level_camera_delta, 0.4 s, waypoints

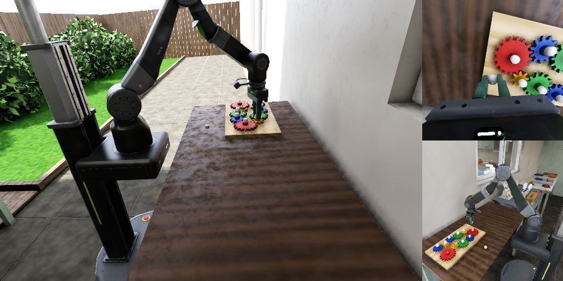R 170 390 966, 0 100 0, -22 0 98, 20. Base. Camera 490, -4 46 89, 100 8 0

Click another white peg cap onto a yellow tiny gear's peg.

R481500654501484500480 B500500500
